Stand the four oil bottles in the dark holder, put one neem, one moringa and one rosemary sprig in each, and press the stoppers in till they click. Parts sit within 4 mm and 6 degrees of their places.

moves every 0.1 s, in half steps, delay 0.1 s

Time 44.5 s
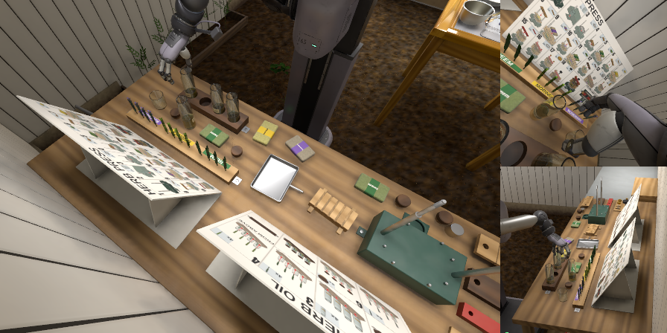C561 R450617391497600504425501433052t512507604i520571606m505572606r491534555e463572483

R505530438
R504520469
R503510488497498500500
hold
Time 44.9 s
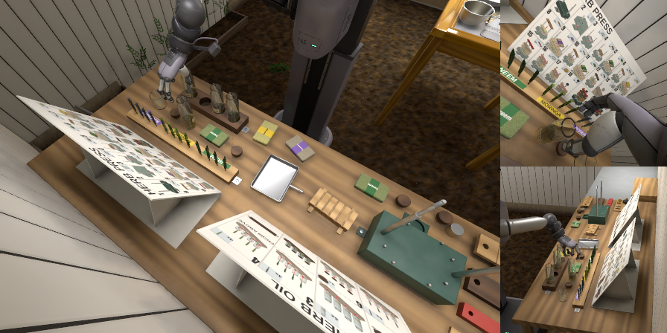C561 R450622381500600501428500430052t512507604i520571606m505572606r491534555e462572473

hold
hold
R501514502
R501530502
R501550502
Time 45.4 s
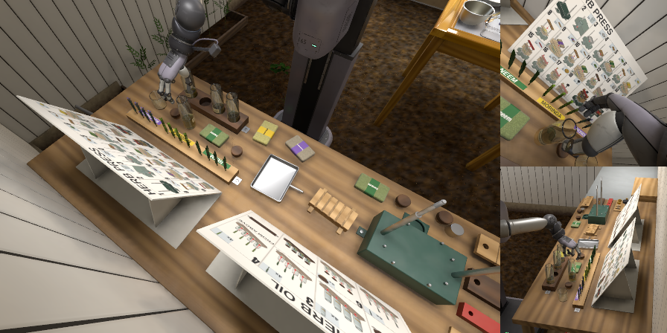C561 R450622380500600500429500430052t512507604i520571606m505572606r491534555e462572473

R501560502
R503558500
R503550500
R503532500
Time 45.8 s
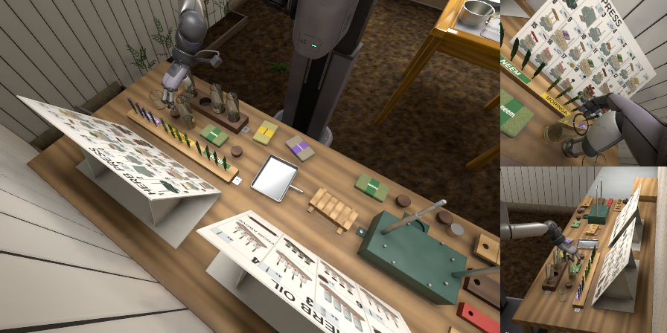C561 R450633381500600500428500430052t512507604i520571606m505572606r491534555e461575472

hold
hold
hold
hold
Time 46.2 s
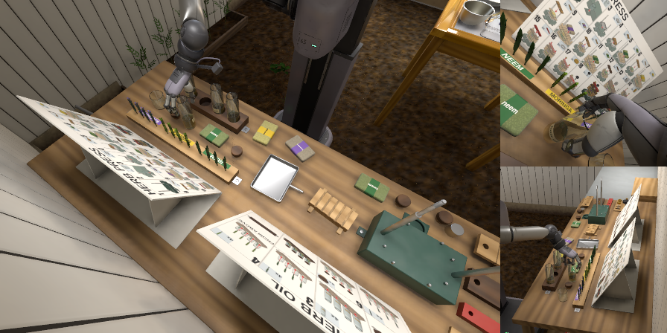C561 R450636381500600500429500430052t512507604i520571606m505572606r491534555e461576471

Rt500509500i500493500m500492500
Rt500512500i500489500m500488500
Rt500512500i500489500m500488500
Rt500503499i499498499m500498499
